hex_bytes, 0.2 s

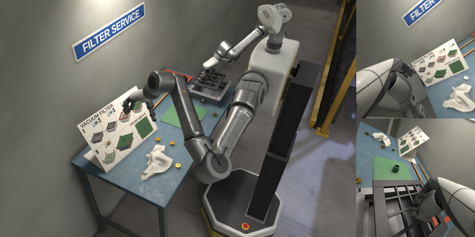R 205 1109 1604, -1 100 0, -96 -1 -30, 1, tips 16 38 134, 17 61 135, 7 49 68, -11 46 60. L -147 792 893, 0 100 0, 88 0 -47, 104, tips 9 10 133, 25 -112 135, 7 -113 135, -11 -113 131. Base. Camera 1250, 0 68 74, 100 0 0

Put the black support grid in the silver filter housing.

80773B8FE800800800FFF8008008008008008008008008008008008008048057FD800800800000800800800800800800800800800800800800800800800
